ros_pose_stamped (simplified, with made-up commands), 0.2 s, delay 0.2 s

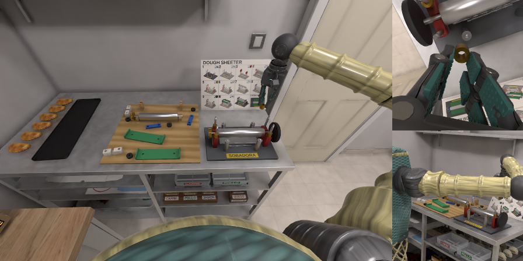R 601 -525 1075, 0 0 -100, 81 59 0, 20. Base. Head -19 45. Camera 127 -28 1499, 66 -23 -71, -32 -95 0
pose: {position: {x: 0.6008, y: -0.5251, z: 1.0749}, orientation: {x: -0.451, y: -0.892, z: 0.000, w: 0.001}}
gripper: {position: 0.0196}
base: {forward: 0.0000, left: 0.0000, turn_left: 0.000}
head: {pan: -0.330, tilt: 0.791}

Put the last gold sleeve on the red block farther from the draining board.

pose: {position: {x: 0.5733, y: -0.5455, z: 1.0583}, orientation: {x: -0.292, y: -0.957, z: -0.001, w: 0.001}}
gripper: {position: 0.0109}
